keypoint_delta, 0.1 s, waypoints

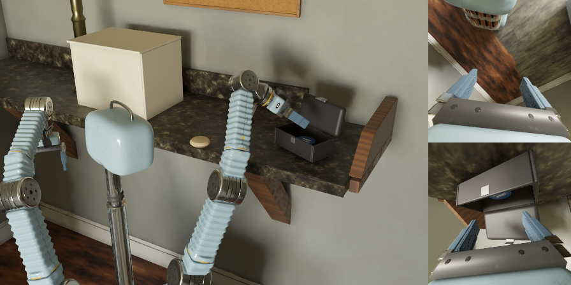R 260 626 1478, 79 59 14, -25 10 96, 94. L -577 816 1515, 0 100 0, -97 0 -25, 94. Camera 1775, 0 43 90, 100 1 0

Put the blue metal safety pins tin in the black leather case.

R460483485500499496503500497 L499500499501500501501500501
